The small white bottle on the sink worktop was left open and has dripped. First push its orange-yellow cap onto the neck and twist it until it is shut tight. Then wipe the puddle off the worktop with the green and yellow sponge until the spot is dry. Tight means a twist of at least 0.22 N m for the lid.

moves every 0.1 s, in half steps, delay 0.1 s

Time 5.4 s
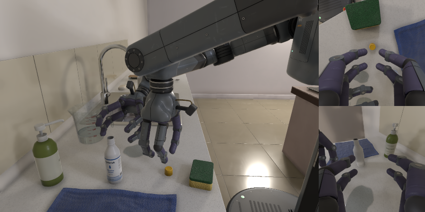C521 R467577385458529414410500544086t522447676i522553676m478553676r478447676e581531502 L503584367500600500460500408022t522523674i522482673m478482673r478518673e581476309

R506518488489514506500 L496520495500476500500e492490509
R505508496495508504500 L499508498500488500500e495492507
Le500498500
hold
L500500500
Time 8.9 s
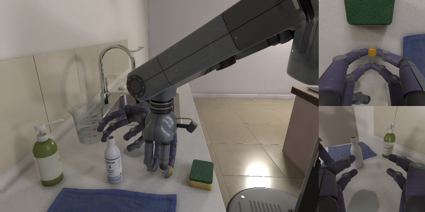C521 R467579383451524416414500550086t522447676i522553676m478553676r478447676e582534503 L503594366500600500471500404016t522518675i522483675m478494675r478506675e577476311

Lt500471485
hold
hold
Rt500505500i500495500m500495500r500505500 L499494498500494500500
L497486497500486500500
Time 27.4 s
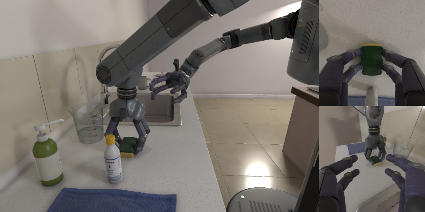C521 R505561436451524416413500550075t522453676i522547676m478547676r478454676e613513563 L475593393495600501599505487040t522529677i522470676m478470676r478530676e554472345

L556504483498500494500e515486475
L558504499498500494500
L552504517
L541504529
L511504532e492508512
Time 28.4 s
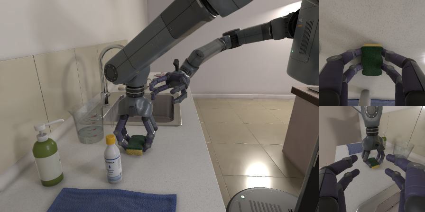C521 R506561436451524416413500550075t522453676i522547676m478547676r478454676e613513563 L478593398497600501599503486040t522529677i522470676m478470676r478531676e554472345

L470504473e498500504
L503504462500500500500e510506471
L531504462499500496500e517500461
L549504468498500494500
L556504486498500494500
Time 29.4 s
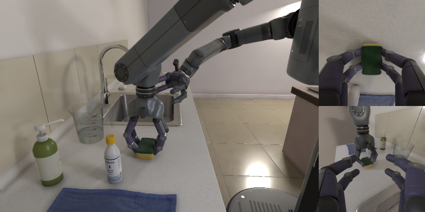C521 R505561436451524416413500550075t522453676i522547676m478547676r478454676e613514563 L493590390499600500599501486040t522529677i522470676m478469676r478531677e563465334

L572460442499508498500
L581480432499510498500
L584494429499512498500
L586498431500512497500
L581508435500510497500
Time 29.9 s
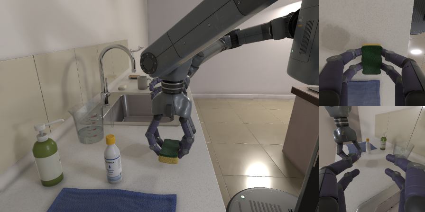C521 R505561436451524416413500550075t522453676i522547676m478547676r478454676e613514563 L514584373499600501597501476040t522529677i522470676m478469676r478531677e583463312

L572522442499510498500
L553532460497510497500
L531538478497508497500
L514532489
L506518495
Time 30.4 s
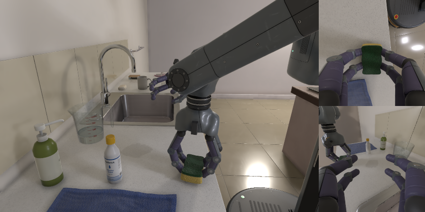C521 R505561436451524416413500550075t522453676i522547676m478547676r478454676e613513563 L526592363500600500595500469040t522529677i522470676m478469676r478531677e593469303

hold
hold
hold
L499502498
hold
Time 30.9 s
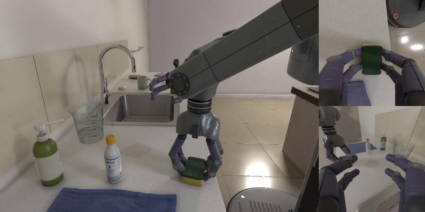C521 R505561436451524416413500550075t522453676i522547676m478547676r478454676e613513563 L527593363500600500595500469040t522529677i522470676m478469676r478531677e593469303

Lt500502500i500500499m500500499r500500499
Lt500513500i500489500m500489500r500511500
L500500500t500521500i500480500m500481500r500520500
Lt500520499i500481500m500481500r500519500
Li500486499r500514499
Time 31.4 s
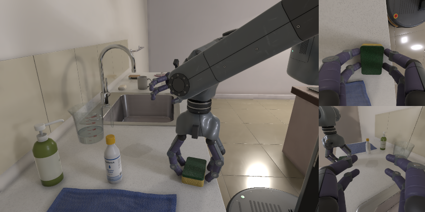C521 R505561436451524416413500550075t522453676i522547676m478547676r478454676e613513563 L526593363500600500595500469069t522545677i522457677m478457677r478543677e593469303

Lt500505499i500494499r500506499
hold
R500500500
L500496500
L500492500
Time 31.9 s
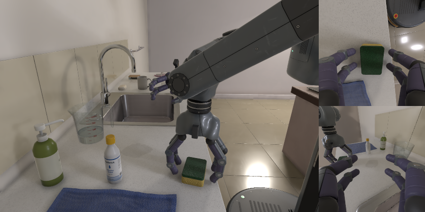C521 R505561436451524416413500550075t522453676i522547676m478547676r478454676e613513563 L526593363500600500595500469086t522553676i522448676m478448676r478553676e593469303

L500476500
L503456500
L501434502
L500422500
L500420500
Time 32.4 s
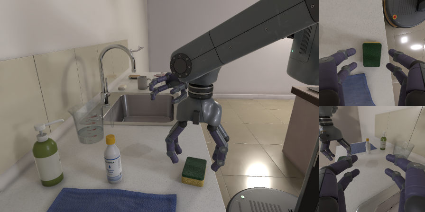C521 R505561436451524416413500550075t522453676i522547676m478547676r478454676e613514563 L526579363500600500595501469086t522553676i522448676m478447676r478553676e599466301

L500428500
L500442500
L500458500e511480504
L502476499
L500488500
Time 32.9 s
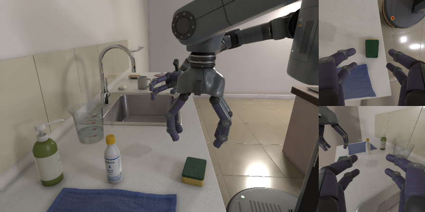C521 R505561436451524416413500550075t522453676i522547676m478547676r478454676e613514563 L526565363500600500595500469086t522553676i522448676m478447676r478553676e604461301

L500496500
hold
hold
hold
hold
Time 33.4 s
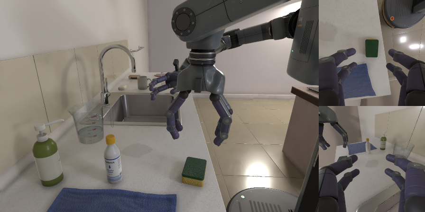C521 R505561436451524416413500550075t522453676i522547676m478547676r478454676e613513563 L526564363500600500595500469086t522553676i522448676m478447676r478553676e604461301

hold
hold
hold
hold
hold
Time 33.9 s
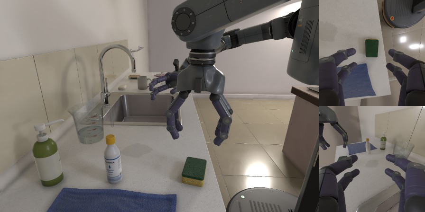C521 R505561436451524416413500550075t522453676i522547676m478547676r478454676e613513563 L526564363500600500595500469086t522553676i522448676m478447676r478553676e604461301

hold
hold
hold
hold
hold
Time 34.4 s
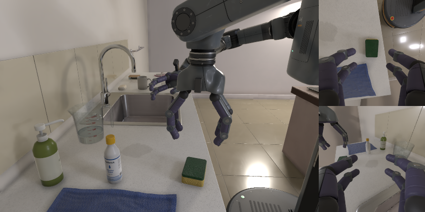C521 R505561436451524416413500550075t522453676i522547676m478547676r478454676e613513563 L526564363500600500595500469086t522553676i522448676m478447676r478553676e604461301

hold
hold
hold
hold
hold
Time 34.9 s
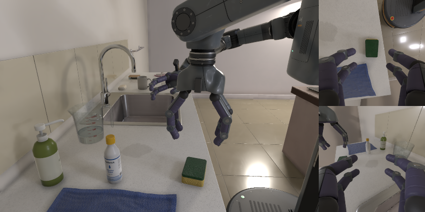C521 R505561436451524416413500550075t522453676i522547676m478547676r478454676e613513563 L526564363500600500595500469086t522553676i522448676m478447676r478553676e604461301

done
